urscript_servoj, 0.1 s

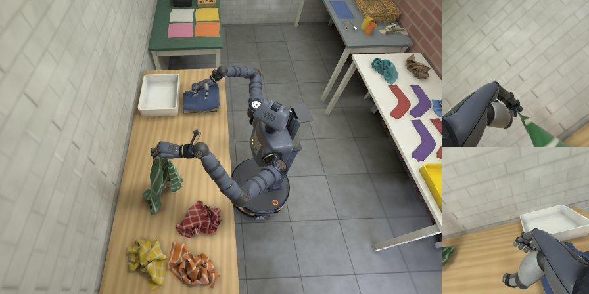R joints 90 107 -57 124 103 -58 71, 424 -378 249, 39 66 -64, 86 -51 -1, 62, tips 15 8 125, 21 86 125, 4 86 125, -13 86 121, -28 88 110. L joints 114 33 -61 74 61 -65 26, 676 170 479, 66 -14 -74, -71 21 -67, 0, tips 10 -52 119, 22 -50 124, 3 -57 125, -13 -48 122, -28 -50 109. Torso joints 508. Base. Camera 481 768 1423, -9 -52 -85, -98 18 -1
servoj([1.5691, 1.8596, -1.0022, 2.1581, 1.7905, -1.0138, 1.2314]) # right
rq_move(90) # right
set_thumb([0.015, 0.008, 0.125]) # right
set_index([0.021, 0.086, 0.125]) # right
set_middle([0.004, 0.086, 0.125]) # right
set_ring([-0.013, 0.086, 0.121]) # right
set_little([-0.028, 0.088, 0.110]) # right
servoj([1.9891, 0.5815, -1.0702, 1.2991, 1.0640, -1.1350, 0.4613]) # left
rq_move(255) # left
set_thumb([0.010, -0.052, 0.119]) # left
set_index([0.022, -0.050, 0.124]) # left
set_middle([0.003, -0.057, 0.125]) # left
set_ring([-0.013, -0.048, 0.122]) # left
set_little([-0.028, -0.050, 0.109]) # left
set_torso([0.508])
set_base([0.000, 0.000, 0.0000])

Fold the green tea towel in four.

servoj([1.5789, 1.8865, -1.0363, 2.1594, 1.8318, -0.9564, 1.2078]) # right
set_index([0.021, 0.085, 0.125]) # right
set_middle([0.004, 0.085, 0.125]) # right
servoj([2.0419, 0.5260, -1.0597, 1.2629, 1.0470, -1.1185, 0.4549]) # left
set_thumb([0.019, -0.071, 0.108]) # left
set_index([0.019, -0.035, 0.117]) # left
set_middle([0.005, -0.046, 0.120]) # left
set_little([-0.028, -0.051, 0.109]) # left
set_base([0.000, 0.000, -0.0003])
